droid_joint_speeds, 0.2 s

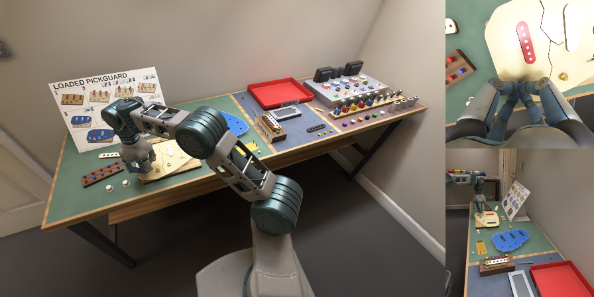R joints 16 -66 45 61 -1 74 -165, 537 337 46, 0 1 -100, -81 -58 -1, 0, tips 0 -9 155, 9 0 155, 0 10 155, -9 0 155. Torso joints 475. Base. Head -13 47. Camera 17 144 647, 67 -16 -73, -23 -97 0

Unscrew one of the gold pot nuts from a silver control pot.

[-0.07, 0.04, -0.07, 0.07, 0.12, 0.00, 0.97, 1.00, 0.000, 0.000, 0.000, 0.012, 0.000, 0.007, 0.000, 0.007, 0.006, -0.010, 0.000, 0.008, 0.000, 0.000, 0.000, 0.00, 0.00, 0.00]
